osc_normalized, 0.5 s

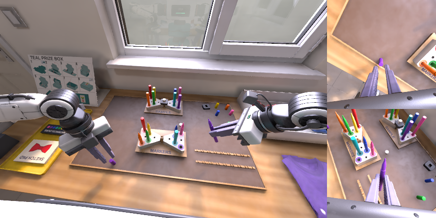R 404 -178 137, 29 41 -87, 81 -58 0, 12. L 283 241 87, -13 -12 -98, 70 -72 0, 21. Base. Camera 149 8 528, 68 6 -73, 9 -100 0

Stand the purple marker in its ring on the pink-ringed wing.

[-0.032, 0.266, -0.016, 0.334, -0.170, 0.397, 0.99, 0.000, 0.000, 0.000, 0.000, 0.000, 0.000, 0.68, 0.000, 0.000, 0.000]
